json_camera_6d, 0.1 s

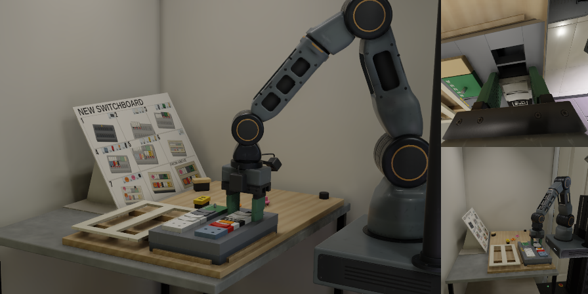R 55 143 1606, -2 98 18, 86 10 -50, 48. Base. Camera 504, 1 -98 -18
{"arm": {"position": [0.055, 0.143, 1.606], "rotation": [0.506, -0.143, 0.851, 0.862, 0.104, -0.496], "gripper": 0.048}, "base": [0.000, 0.000, 0.000]}

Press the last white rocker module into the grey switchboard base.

{"arm": {"position": [0.055, 0.143, 1.606], "rotation": [0.506, -0.143, 0.850, 0.862, 0.104, -0.496], "gripper": 0.063}, "base": [0.000, 0.000, 0.001]}
